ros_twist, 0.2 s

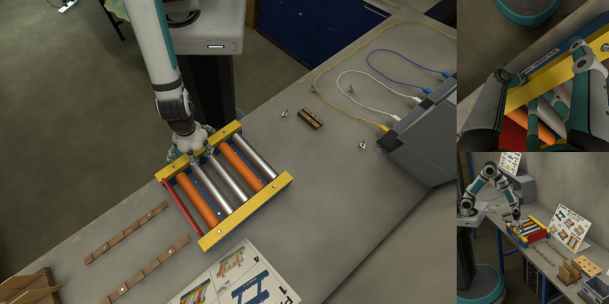R 458 79 82, 1 1 -100, 75 67 2, 35, tips 0 -27 147, 89 -29 145, 15 20 146, -15 20 146, -96 -31 142. Camera 759 256 721, -43 -10 -90, -9 99 -7

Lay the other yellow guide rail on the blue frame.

twist: {linear: {x: 0.000, y: 0.000, z: 0.002}, angular: {x: 0.00, y: 0.00, z: 0.00}}
gripper: {position: 0.038}
thumb: {thumb_x: 0.000, thumb_y: -0.011, thumb_z: 0.001}
index: {index_x: 0.005, index_y: -0.001, index_z: -0.002}
middle: {middle_x: 0.005, middle_y: 0.012, middle_z: 0.002}
ring: {ring_x: -0.005, ring_y: 0.012, ring_z: 0.002}
little: {little_x: 0.000, little_y: 0.000, little_z: 0.000}
